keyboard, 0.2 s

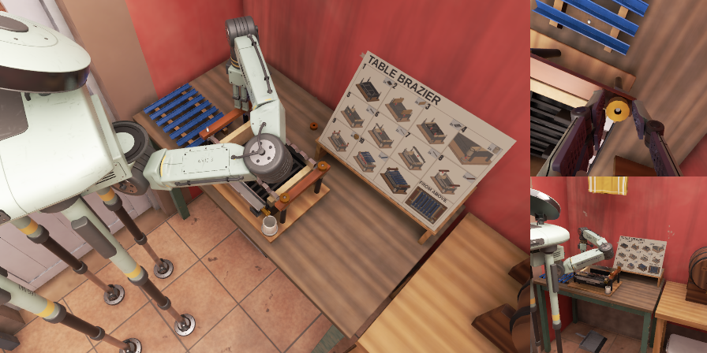R -63 850 827, 0 100 0, 38 0 92, 33. Base. Camera 1022, 0 84 54, 100 0 0

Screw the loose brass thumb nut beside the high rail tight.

> q24
